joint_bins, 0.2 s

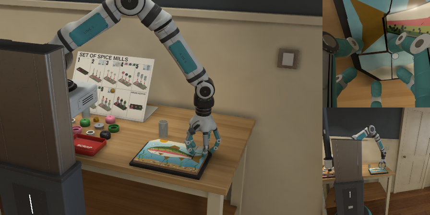R joints 70 47 99 0 34 -99, 246 -507 35, 0 1 -100, 88 48 0, 67, tips 0 -42 146, 38 -13 146, 24 34 146, -24 33 147, -37 -12 146. Torso joints 783. Base. Camera -1039 -856 781, 85 34 -40, 37 -93 -1

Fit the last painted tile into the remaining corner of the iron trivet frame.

128 128 128 128 128 128 105 128 131 128 128 128 128 128 128 128 128 128 128 128 128 128 128 128 128 128
